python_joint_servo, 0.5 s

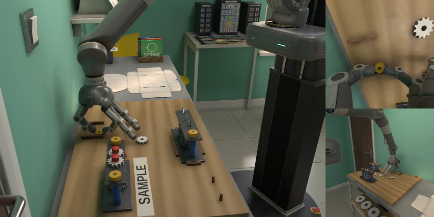R joints 14 69 6 64 -22 54 -163, 736 -134 33, 0 0 -100, -79 62 0, 20, tips 0 -24 158, 30 123 158, 0 20 160, -30 123 158. Torso joints 847. Base. Camera 1016 761 555, -46 -78 -43, -86 51 0
arm.servo_j([0.250, 1.212, 0.101, 1.123, -0.383, 0.942, -2.848])
arm.gripper.move(0.020)
arm.move_thumb(0.000, -0.024, 0.158)
arm.move_index(0.030, 0.123, 0.158)
arm.move_middle(0.000, 0.020, 0.160)
arm.move_ring(-0.030, 0.123, 0.158)
torso.move(0.847)
base.move(0.000, 0.000, 0.000)

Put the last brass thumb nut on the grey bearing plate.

arm.servo_j([0.251, 1.196, 0.102, 1.134, -0.384, 0.948, -2.850])
arm.gripper.move(0.005)
arm.move_thumb(0.000, -0.016, 0.154)
arm.move_index(0.030, 0.109, 0.170)
arm.move_middle(0.000, 0.010, 0.155)
arm.move_ring(-0.030, 0.109, 0.170)
